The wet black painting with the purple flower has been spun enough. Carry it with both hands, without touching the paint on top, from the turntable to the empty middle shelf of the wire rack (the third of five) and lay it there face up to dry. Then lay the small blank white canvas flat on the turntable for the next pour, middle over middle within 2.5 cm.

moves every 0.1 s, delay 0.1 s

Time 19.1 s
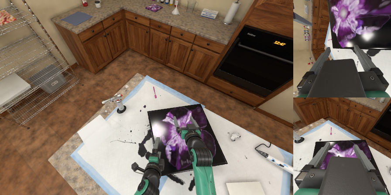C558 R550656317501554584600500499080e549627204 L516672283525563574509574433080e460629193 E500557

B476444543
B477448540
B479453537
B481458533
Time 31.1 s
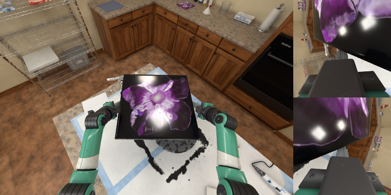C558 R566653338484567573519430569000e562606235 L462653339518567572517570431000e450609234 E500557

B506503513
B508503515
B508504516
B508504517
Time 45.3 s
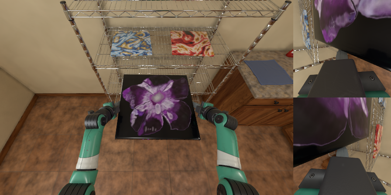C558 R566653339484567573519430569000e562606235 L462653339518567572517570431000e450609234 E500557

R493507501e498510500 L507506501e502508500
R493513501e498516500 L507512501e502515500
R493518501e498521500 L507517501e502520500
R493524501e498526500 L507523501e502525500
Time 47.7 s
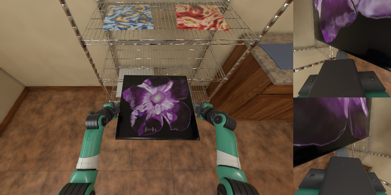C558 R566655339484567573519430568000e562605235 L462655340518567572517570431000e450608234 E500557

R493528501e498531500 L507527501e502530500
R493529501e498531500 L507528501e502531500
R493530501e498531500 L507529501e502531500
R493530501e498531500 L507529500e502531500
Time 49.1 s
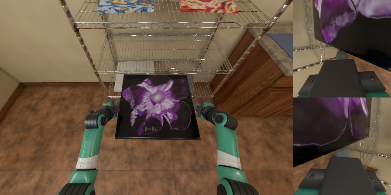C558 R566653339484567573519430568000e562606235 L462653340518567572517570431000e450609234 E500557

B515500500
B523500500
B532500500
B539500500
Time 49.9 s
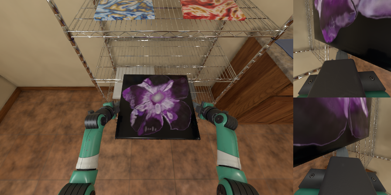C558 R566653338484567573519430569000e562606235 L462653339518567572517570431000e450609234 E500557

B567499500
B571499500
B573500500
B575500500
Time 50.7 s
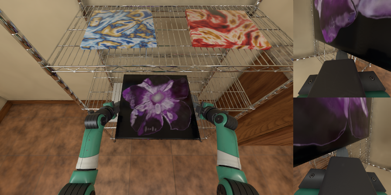C558 R566653339484567573519430568000e562606235 L462653340518567572517570431000e449609234 E500557

B568500500
B564500500
B560499500
B554499500
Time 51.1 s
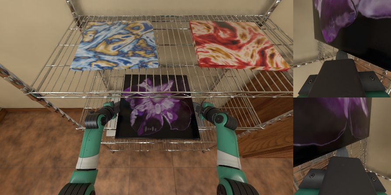C558 R566653339484567573519430568000e562606235 L462653340518567572517570431000e450609234 E500557

B548500500
B541500500
B534500500
B526500500
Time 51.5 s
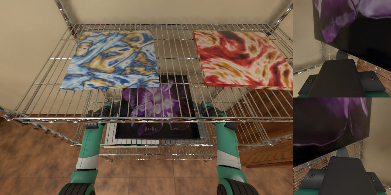C558 R566653339484567573519430568000e562606235 L462653340518567572517570431000e450609234 E500557

B518500500
B510500500
hold
hold
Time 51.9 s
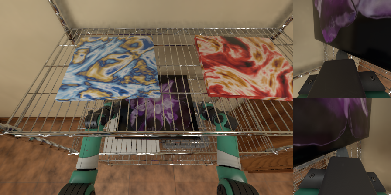C558 R566653339484567573519430568000e562606235 L462653340518567572517570431000e450609234 E500557

hold
hold
hold
hold
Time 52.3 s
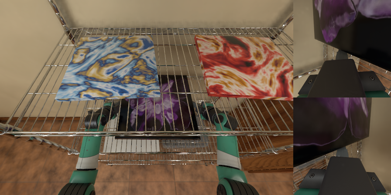C558 R566653339484567573519430569000e562606235 L462653340518567572517570431000e450609234 E500557

hold
R493500501 L507499501
R493502501 L507501501
R493505501 L507504501
R493506501 L507505500
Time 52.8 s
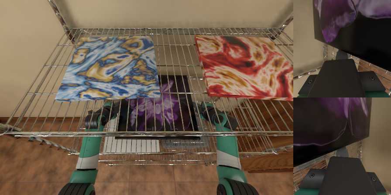C558 R566654339484567573519430569000e562606235 L462653340518567572517570431000e450609234 E500557

R493506501 L507506500
R493507501 L507506500
R493507501 L507506501
R493507501 L507506501
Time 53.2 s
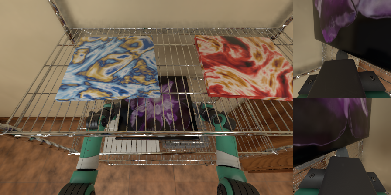C558 R566656339484567573519430568000e562606235 L462656340518567573517570431000e450609234 E500557

R493507501 L507506501
R493507500 L507506501
R493507501 L507507500
R493507500 L507506500
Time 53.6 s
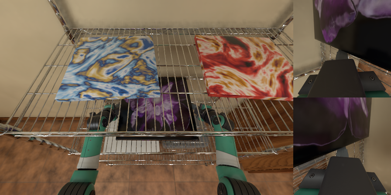C558 R566659339484567573519430568000e562605236 L462658340518567572517570431000e450609235 E500557

R500500501500500500500 L500500501500500500500
hold
L500497501
hold
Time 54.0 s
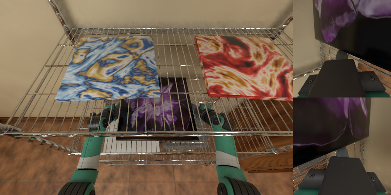C558 R566659339484567573519430568000e562605236 L462659340518567572517570431000e450609235 E500557

hold
hold
L501498501
R502500501 L499498501
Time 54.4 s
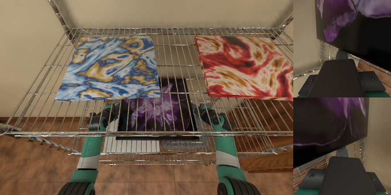C558 R566659339484567573519430568000e562605236 L461659340517567572517570431000e450609235 E500557

R504499501 L497498501
R505499501 L496498501
R506499501 L497498501
R505499500 L497498500
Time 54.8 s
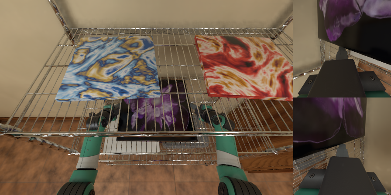C558 R567659339484567573519430569000e563605236 L460659340518567572517570431000e449609235 E500557

R504500500
R504500500 L496500499
R503500500
R503500500 L497500500
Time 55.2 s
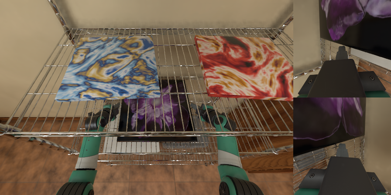C558 R568659339484567573519430569000e563604236 L460658340518567573517570431000e449609235 E500557

R503500500 L497500500
R504499500 L495499500
R505496500 L494497500
R506489500502500500500 L494489501502500500500
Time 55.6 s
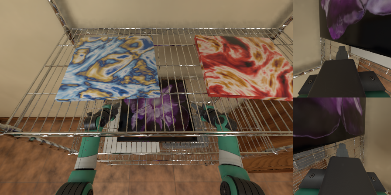C558 R569659339484567573519430568000e564604236 L459658340518567572517570431000e448609235 E500557

R505481500503500500500 L495481501503500500500
R503473500505500500500 L497472500505500500500
R501468501506500500500 L499468501506500500500
R500474501505500500500 L500474501505500500500
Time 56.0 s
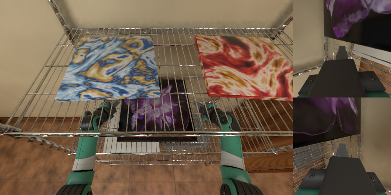C558 R571653339484564575519427566000e564606235 L457652340518564575517573434000e447610233 E500557

hold
hold
L501498500
hold
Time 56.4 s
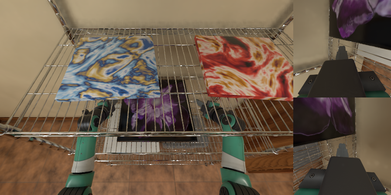C558 R571648339484561577519425563000e564608233 L457647340518561577517575436000e447611232 E500557

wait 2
B495500500
B485500500
B474500500
B463500500
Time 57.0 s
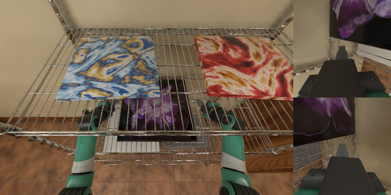C558 R571647339484561577519425563000e564608232 L457647340518561577517575436000e447612231 E500557

B454500500
B445499500
B439499500
B434499500
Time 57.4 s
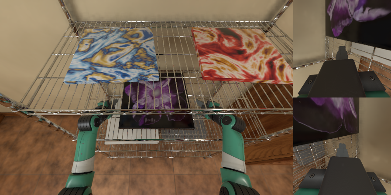C558 R570648339484561577519425563000e564608233 L457647340518561577517575436000e448611232 E500557

B431500501
B429500501
B429500500
B431499500
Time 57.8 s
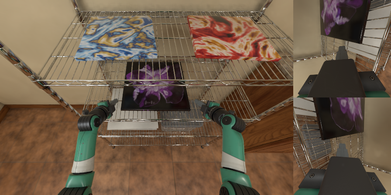C558 R571648339484561577519425563000e564608233 L457647340518561577517575436000e447611232 E500557

B435499500
B440499500
B447500500
B455500500
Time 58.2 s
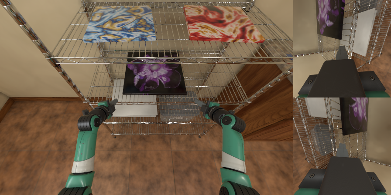C558 R571648339484561577519425563000e564608233 L457647340518561577517575436000e447611232 E500557

B465500500
B475500500
B486500500
hold
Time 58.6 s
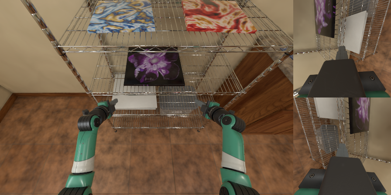C558 R571648339484561577519425563000e564608233 L457647340518561577517575436000e447611232 E500557

hold
hold
hold
hold
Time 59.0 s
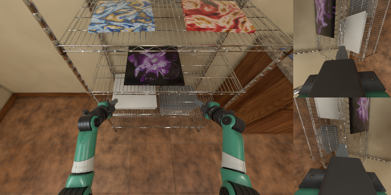C558 R571648339484561577519425563000e564608233 L457647340518561577517575436000e447612232 E500557

hold
hold
R500499500 L500499500
R500496500e500496500 L500496500e500496500
R500492500e500492500 L500492500e500492500
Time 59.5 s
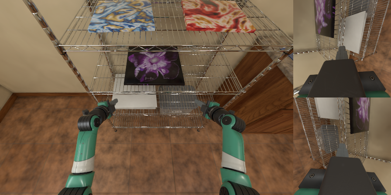C558 R571648339484561577519425563000e564608233 L457647340518561577517575436000e447611232 E500557

R500486500e500485500 L500486500e500485500
R500480500e500480500 L500480500e500480500
R500474500e500475500 L500474500e500475500
R500469500e500473500 L500469500e500472500
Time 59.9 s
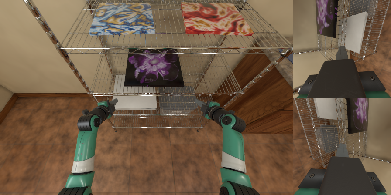C558 R571647339484561577519425563000e564609233 L457647340518561577517575436000e447612232 E500557

R500466500e500471500 L500466500e500471500
R500468500e500471500 L500467500e500471500
R500468500e500471500 L500468500e500471500
R500471500e500471500 L500471500e500471500
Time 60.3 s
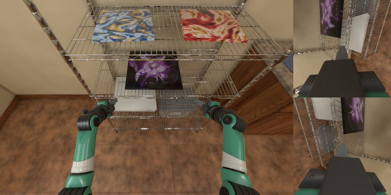C558 R571646339484561577519425563000e564609233 L457645340518561577517575436000e447613232 E500557

R500471500e500471500 L500471500e500471500
R500471500e500471500 L500471500e500471500
R500470500e500471500 L500470500e500471500
R500471500e500471500 L500471500e500471500
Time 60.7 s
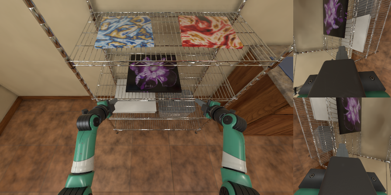C558 R571646339484561577519425563000e564609233 L457645340518561577517575436000e447613232 E500557

R500472500e500471500 L500472500e500471500
R500472500e500471500 L500472500e500471500
R500472500e500471500 L500472500e500471500
R500471500e500471500 L500471500e500471500
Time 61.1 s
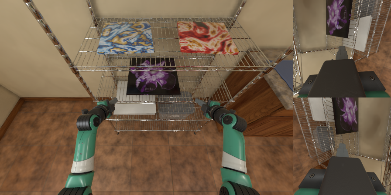C558 R571646339484561577519425563000e564609233 L457645340518561577517575436000e447613232 E500557

R500471500e500471500 L500472500e500471500
R500471500e500471500 L500471500e500471500
R500470500e500471500 L500471500e500471500
R500472500e500471500 L500472500e500471500
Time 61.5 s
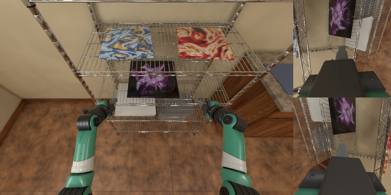C558 R571646339484561577519425563000e564609233 L457645340518561577517575436000e447613232 E500557

R500472500e500471500 L500472500e500471500
R500471500e500471500 L500471500e500471500
R500471500e500471500 L500471500e500471500
R500471500e500471500 L500471500e500471500
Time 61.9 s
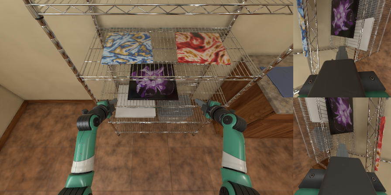C558 R571646339484561577519425563000e564609233 L457645340518561577517575436000e447613232 E500557

R500472500e500471500 L500471500e500471500
R500471500e500471500 L500471500e500471500
R500471500e500471500 L500471500e500471500
R500473500e500471500 L500473500e500471500
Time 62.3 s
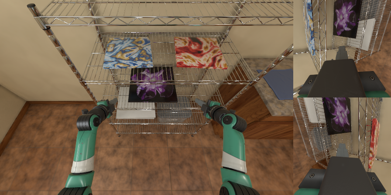C558 R571646339484561577519425563000e564609233 L457645340518561577517575436000e447613232 E500557

R500477500e500471500 L500477500e500471500
R500482500e500476500 L500482500e500476500
R500488500e500484500 L500488500e500484500
hold
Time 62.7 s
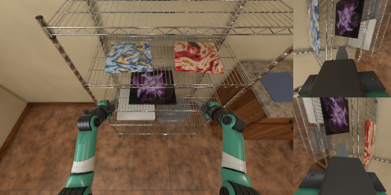C558 R571647339484561577519425563000e564608233 L457647340518561577517575436000e447612232 E500557

hold
hold
hold
B499500499
B496499496
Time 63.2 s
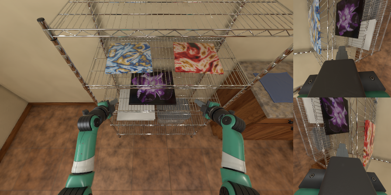C558 R571648339484561577519425563000e564608233 L457647340518561577517575436000e447611232 E500557

B490499491
B482498486
B475497480
B469497475
